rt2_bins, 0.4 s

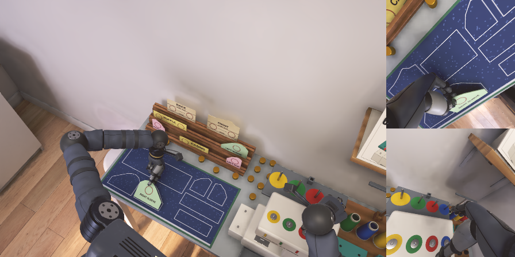R 599 -147 1108, 0 0 -100, 100 0 0, 96, tips 15 -12 123, 21 106 124, 4 106 125, -13 107 122, -28 104 102. L 299 386 811, -79 -28 -54, -49 -21 84, 0, tips 15 -41 124, 23 -52 125, 6 -53 125, -10 -43 56, -22 -41 51. Camera 115 -189 2085, 32 45 -83, 80 -60 -2

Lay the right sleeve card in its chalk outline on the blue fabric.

0 128 128 128 128 128 128 0 128 128 128 128 128 128 128 128 128 128 128 128 128 128 128 130 128 119 124 140 128 255 127 137 131 129 123 130 128 125 130 128 128 128 128 128 128
